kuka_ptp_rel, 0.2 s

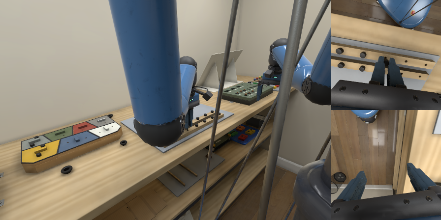R joints 20 9 103 0 -112 28, 456 -353 88, 0 0 -100, 74 67 0, 94. L joints -25 -1 108 0 -107 55, 392 67 55, 0 0 -100, -50 87 0, 12. Torso joints 778. Base. Camera -189 230 364, 92 -13 -38, -16 -98 -6

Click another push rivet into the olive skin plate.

R: PTP_REL {A1 -0.05, A2 0.01, A3 0.00, A4 -0.02, A5 -0.02, A6 0.04}
L: PTP_REL {A1 3.25, A2 0.21, A3 3.69, A4 0.03, A5 -3.91, A6 -3.23}
L: GRIP(0.5)
